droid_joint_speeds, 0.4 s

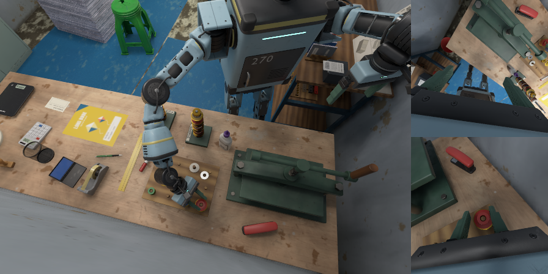R joints 90 56 -118 61 -20 38 -84, 576 -427 86, 49 52 -70, 73 -68 0, 41. L joints 121 14 -75 75 -71 116 -112, 427 61 496, 0 0 -100, 0 -100 0, 110. Torso joints 520. Base. Camera 694 -418 985, -42 7 -91, 20 98 -1

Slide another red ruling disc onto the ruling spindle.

[-0.26, -0.13, 0.15, -0.25, 0.11, 0.04, -0.18, 0.63, 0.00, 0.00, 0.00, 0.00, 0.00, 0.00, 0.00, 0.00, 0.000, 0.000, 0.000, 0.000]
